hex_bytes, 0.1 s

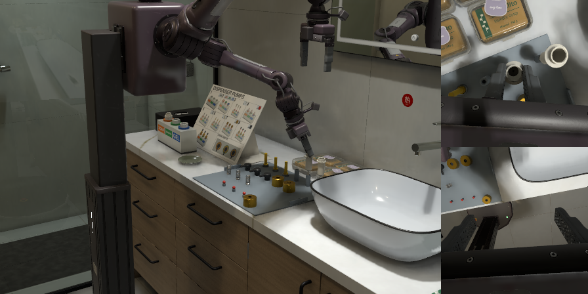R 284 248 1656, 0 100 0, 44 0 -90, 110. L 326 605 1931, 42 90 4, 10 0 -99, 23. Base. Camera 746, 0 29 96, 100 0 0

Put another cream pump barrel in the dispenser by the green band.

8008008008008008000008387F678D800800800D5E800800800
